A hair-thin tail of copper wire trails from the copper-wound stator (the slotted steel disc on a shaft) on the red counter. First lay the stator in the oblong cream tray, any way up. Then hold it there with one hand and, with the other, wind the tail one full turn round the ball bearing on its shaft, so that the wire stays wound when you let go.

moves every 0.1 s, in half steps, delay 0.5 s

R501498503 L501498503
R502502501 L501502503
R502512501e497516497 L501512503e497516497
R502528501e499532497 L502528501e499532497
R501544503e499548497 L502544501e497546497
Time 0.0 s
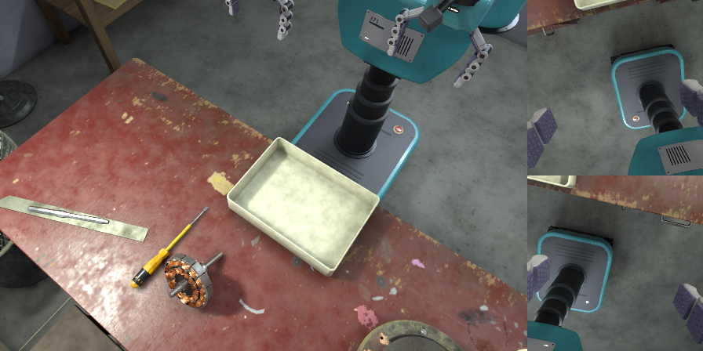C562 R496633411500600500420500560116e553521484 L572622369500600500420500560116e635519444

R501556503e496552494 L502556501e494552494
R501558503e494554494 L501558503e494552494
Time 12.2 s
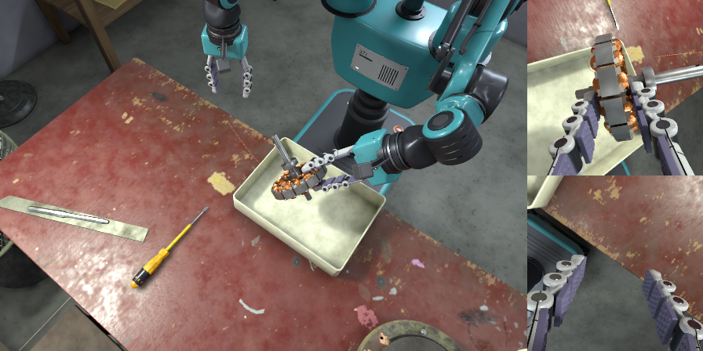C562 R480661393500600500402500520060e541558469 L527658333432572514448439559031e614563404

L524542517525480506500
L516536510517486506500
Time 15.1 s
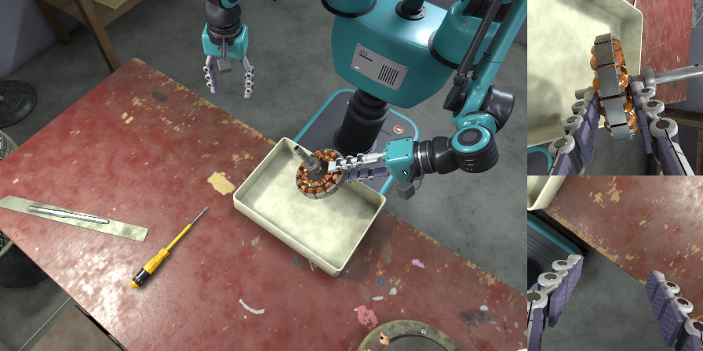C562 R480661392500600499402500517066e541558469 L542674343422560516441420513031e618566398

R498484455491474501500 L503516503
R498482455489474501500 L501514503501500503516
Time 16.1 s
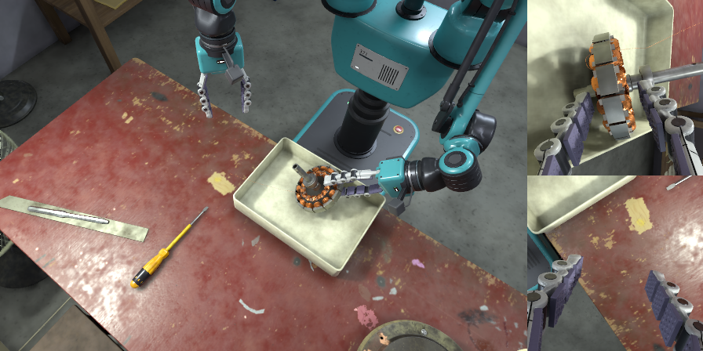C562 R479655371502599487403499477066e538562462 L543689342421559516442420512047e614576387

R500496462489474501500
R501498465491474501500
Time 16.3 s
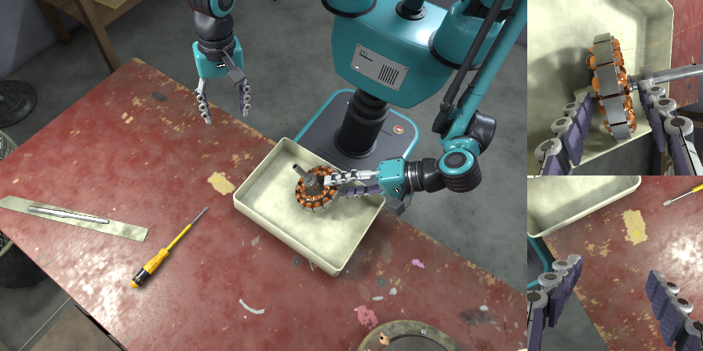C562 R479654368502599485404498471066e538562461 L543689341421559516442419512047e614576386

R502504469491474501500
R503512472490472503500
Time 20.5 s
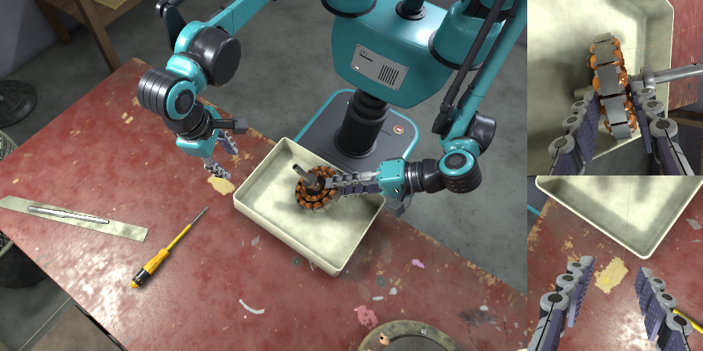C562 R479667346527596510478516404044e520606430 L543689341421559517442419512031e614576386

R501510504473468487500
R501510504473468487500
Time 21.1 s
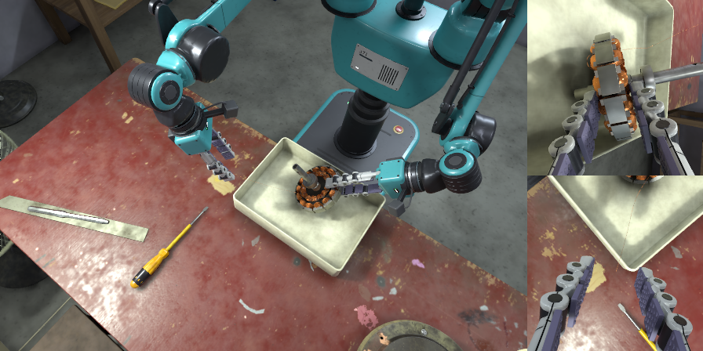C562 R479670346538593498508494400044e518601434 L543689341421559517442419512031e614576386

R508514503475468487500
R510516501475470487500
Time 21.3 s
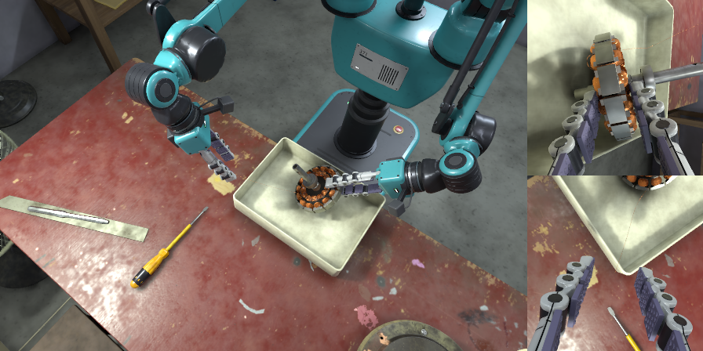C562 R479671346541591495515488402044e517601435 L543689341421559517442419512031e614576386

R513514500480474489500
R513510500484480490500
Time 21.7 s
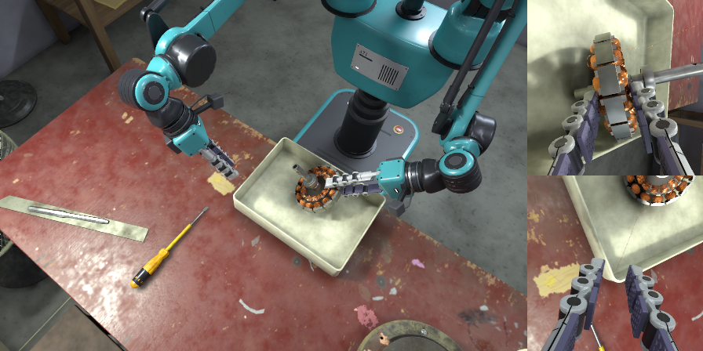C562 R479675346551585490535469412024e514605435 L543689341421559517442419512031e614576386

hold
R501496503500500500476
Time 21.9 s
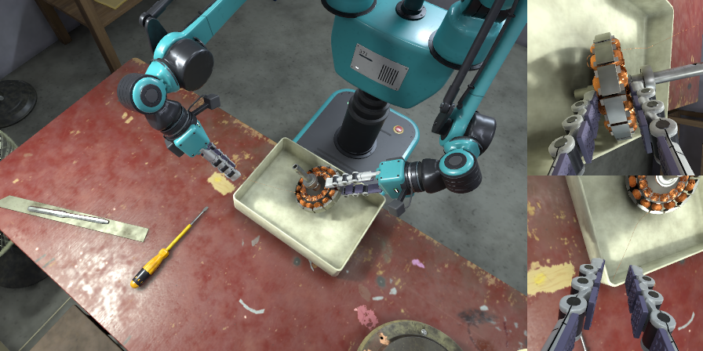C562 R480676346554583489540463416024e513606435 L543689341421559517442419512031e614576386

hold
hold
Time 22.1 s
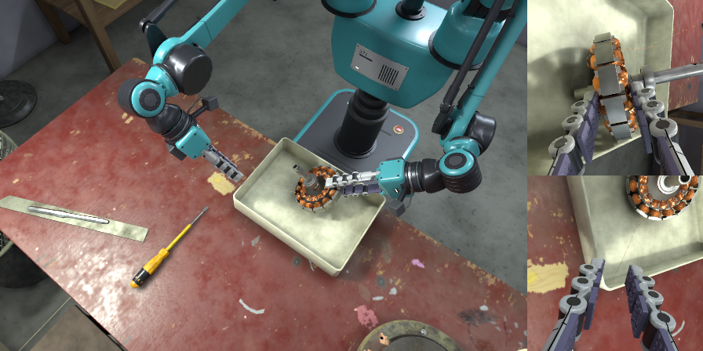C562 R481677346557581488544458421024e512608435 L543689341421559517442419512031e614576386

hold
hold
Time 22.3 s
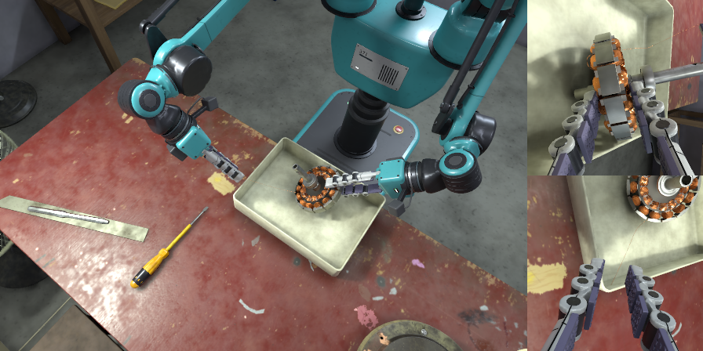C562 R481677346558581488544457421024e512608435 L543689341421559517442419512031e614576386

hold
R501498504
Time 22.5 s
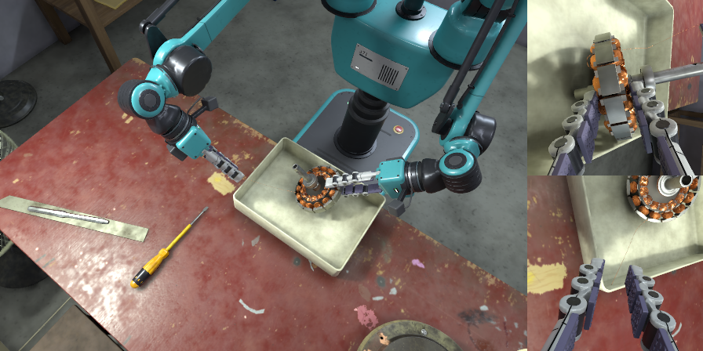C562 R481677346558581488544457421023e512608435 L543689341421559517442419512031e614576386

R503500516501500504500
R508502532502500507500
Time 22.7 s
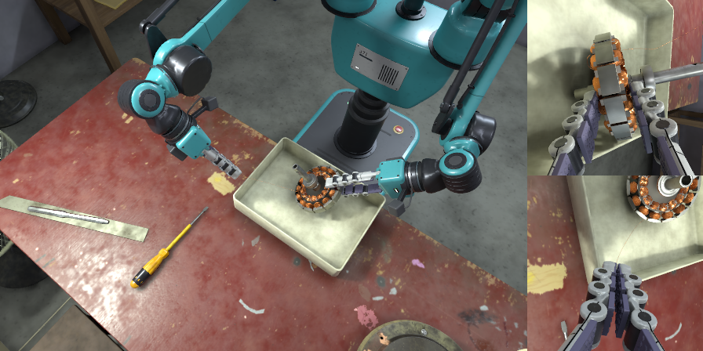C562 R481677346558581488544457421000e512608435 L543689341421559517442419512031e614576386

R516504554502500513500
R519508570503498516500
R524512580502498518500
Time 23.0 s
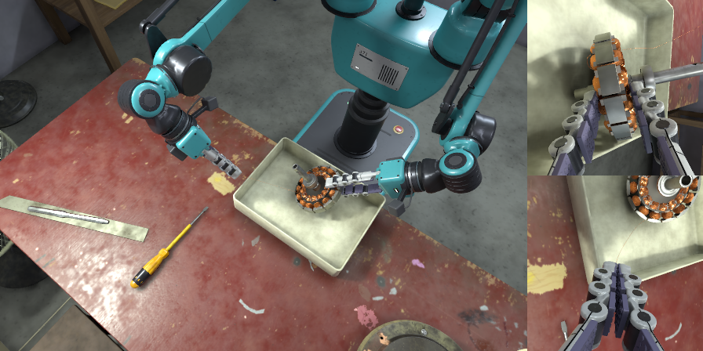C562 R481677346558581488544457421000e512608435 L543689341421559517442419512031e614576386

R525514582504498518500
R526516579504500518500
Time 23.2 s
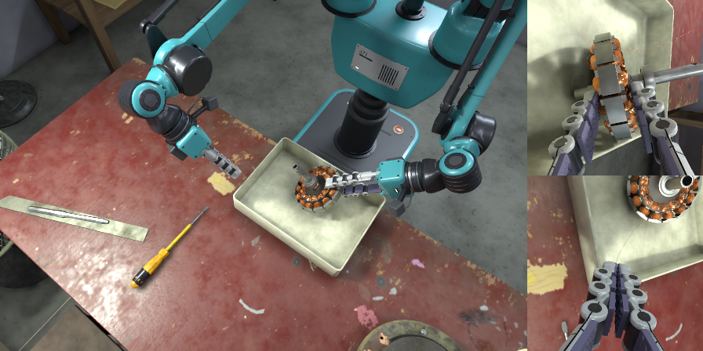C562 R481678346557581489544458421000e512607435 L543689341421559517442419512031e614576386

R526518574505500516500
R526518568503500516500
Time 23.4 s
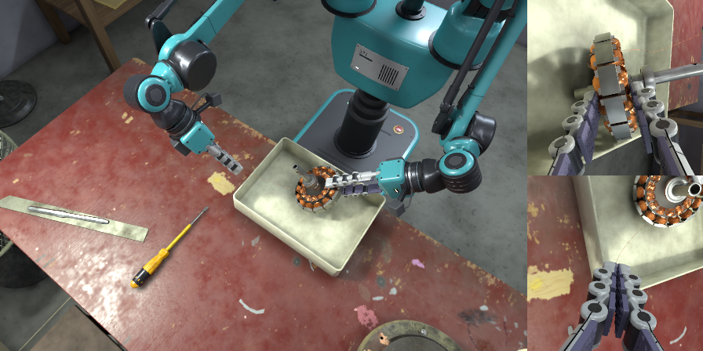C562 R482678350555583489545460421000e514600437 L543689341421559517442419512031e614576386

R524518561504498514500
R519514549504498512500
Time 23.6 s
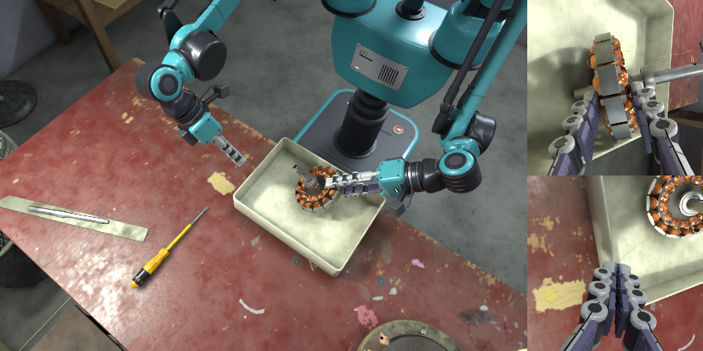C562 R484679357550586490548463421000e517591441 L543689341421559517442419512031e614576386

R515510537504498508500
R509504522503500505500
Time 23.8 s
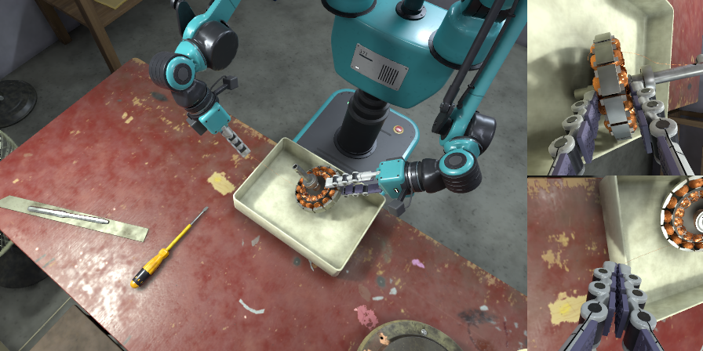C562 R487682366544589491550467420000e522581447 L543689341421559516442419512031e614576386

hold
hold
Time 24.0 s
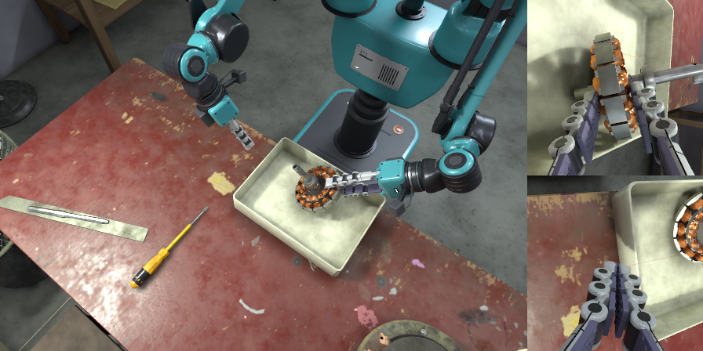C562 R489684372540591491552470420000e524577449 L543689341421559517442419512031e614576386

hold
hold
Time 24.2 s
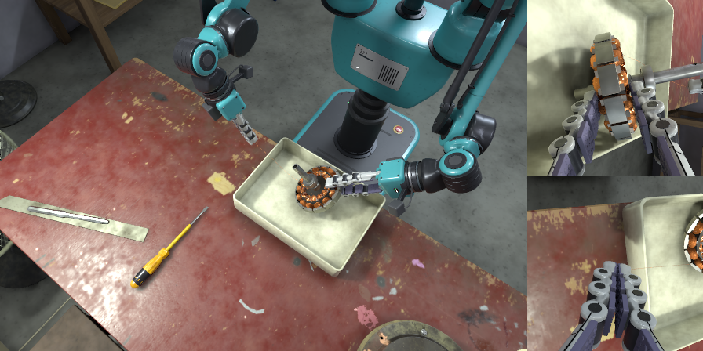C562 R491685376536593493553473420000e526575451 L543689341421559516442419512031e614576386

hold
R498496499
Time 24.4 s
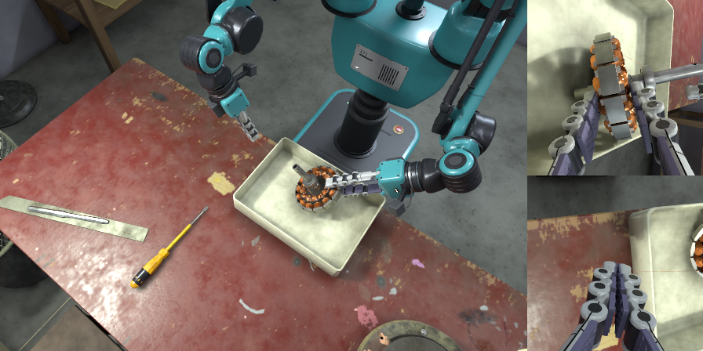C562 R492686377536593493553474420000e526574451 L543689341421559517442419512031e614576386

R499496497
hold
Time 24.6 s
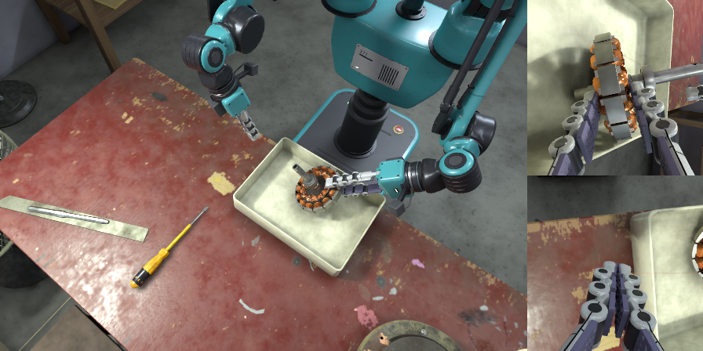C562 R492686378535593493553474419000e526574451 L543689341421559517442419512031e614576386

R500498500
hold
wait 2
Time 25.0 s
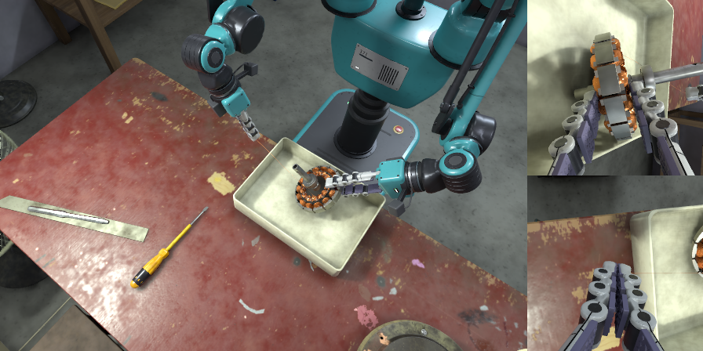C562 R492686377535593493553474419000e526574451 L543689341421559517442419512031e614576386

hold
R499496504
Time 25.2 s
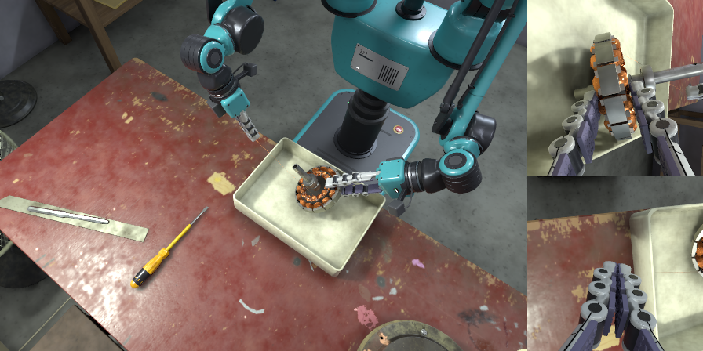C562 R492686377535593493553474419000e526575451 L543689341421559517442419512031e614576386

R498496506
R496496507
hold
R496498507
R496498507
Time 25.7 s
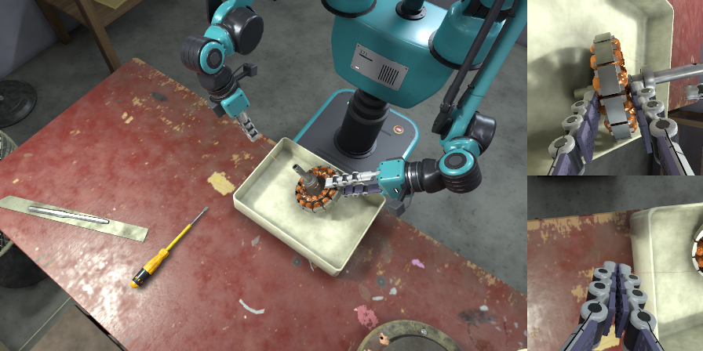C562 R492686377535593493553474419000e526575451 L543689341421559517442419512031e614576386

R496496507
R502496501 L501496503500500500500
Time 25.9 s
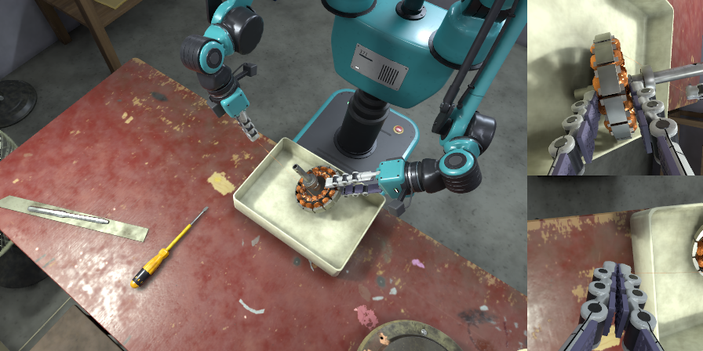C562 R491686377535593493553474419000e526575451 L543689341421559517442419512031e614576386

R502496501
hold
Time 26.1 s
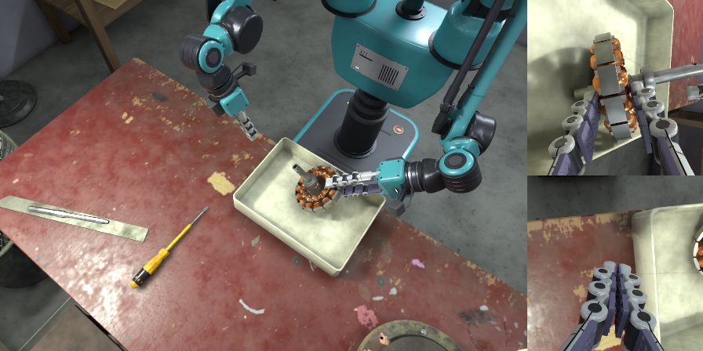C562 R491686378535593493553474419000e526575451 L543689341421559517442419512031e614576386

hold
hold
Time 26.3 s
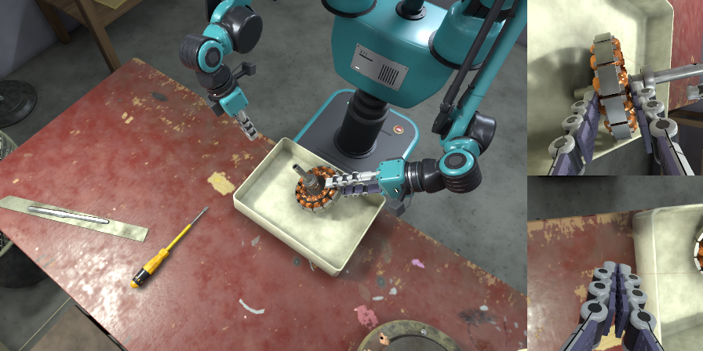C562 R491686378535593493553474420000e526575451 L543689341421559517442419512031e614576386

hold
R499496504
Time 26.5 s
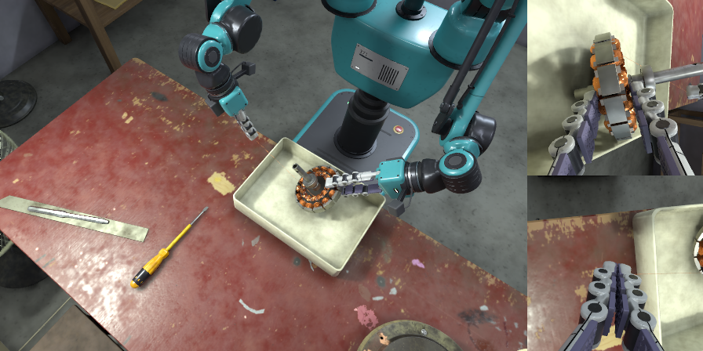C562 R491686378535593493553474420000e526575451 L543689341421559517442419513031e614576386

R496496505
hold
hold
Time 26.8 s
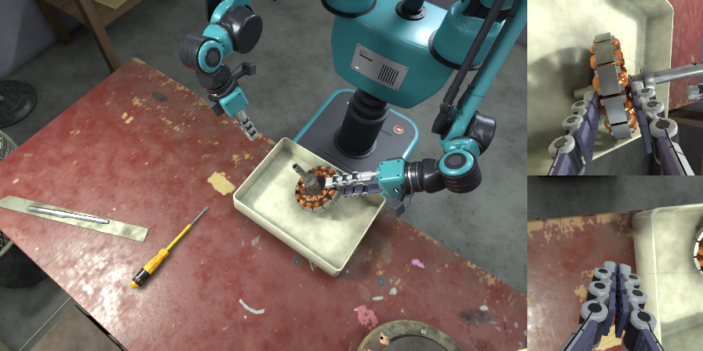C562 R491686378535593493553474419000e526574451 L543689341421559517442419512031e614576386

hold
R521494520503508499500
R543492536506518500500
R560490546511528499500
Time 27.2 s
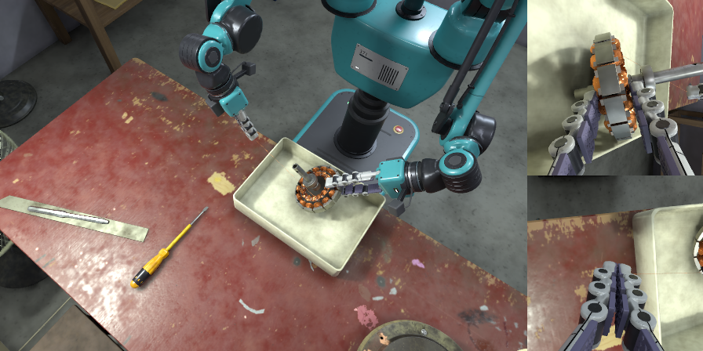C562 R491686378535593493553474420000e526574451 L543689341421559517442419513031e614576386

R569488547513536498500
R576486543516540497500
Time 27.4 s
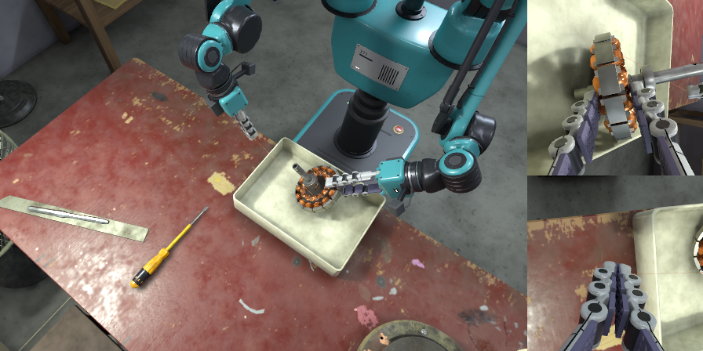C562 R491686378535593493553474420000e526574451 L543689342421559517442419513031e614576386

R584482539516542497500
R591478531518542498500
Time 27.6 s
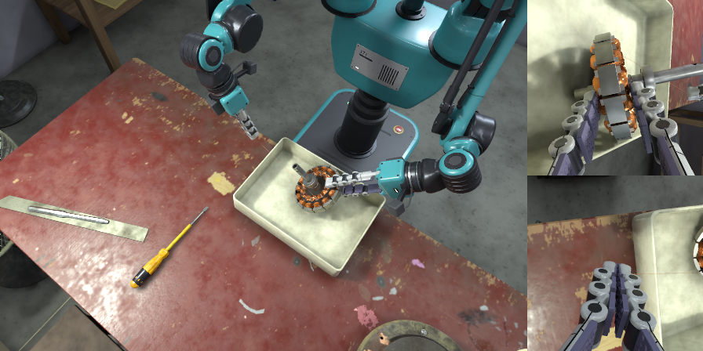C562 R492686379536593493551474418000e526574452 L543689341421559517442419513031e614576386

R595476524518540496500
R597474512516540495500
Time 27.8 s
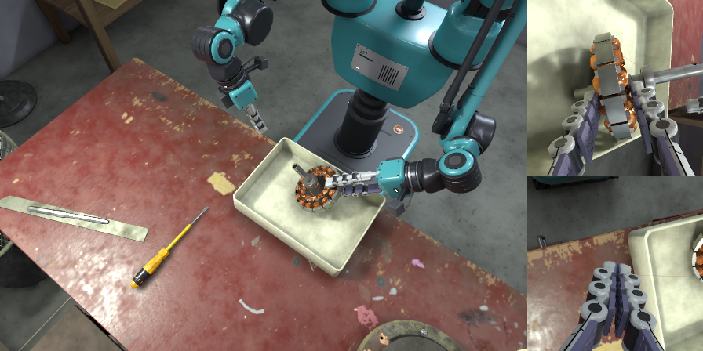C562 R498685383535593493544477413000e529570454 L543689342421559517442419513031e614576386

R598472504516542495500
R596470492516542497500
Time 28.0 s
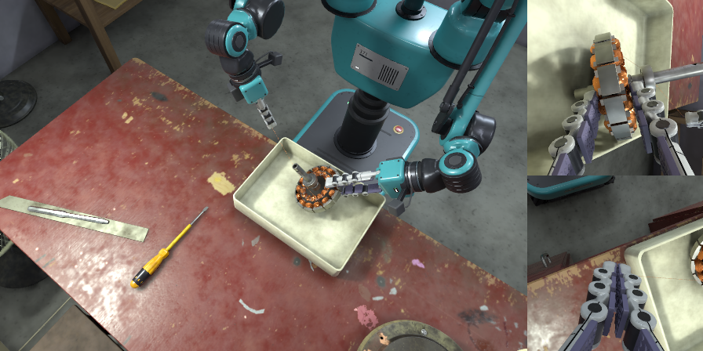C562 R505684386535593492532481407000e532567457 L543689342421559517442419513031e614576386

R592466483516542495500
R588464471516542495500
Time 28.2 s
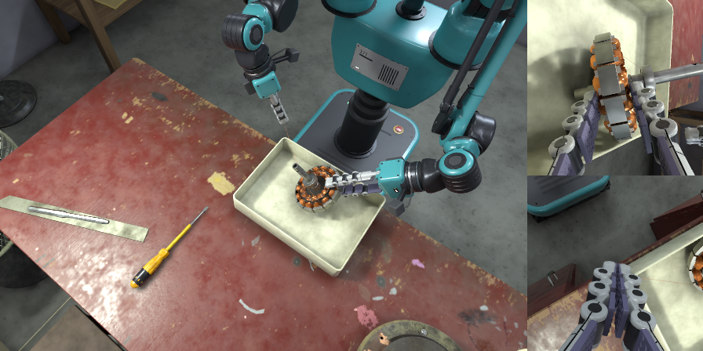C562 R515682389534594493517486402000e539562461 L543689342421559517442419513031e614576386

R582462462516542495500
R577460454516542495500
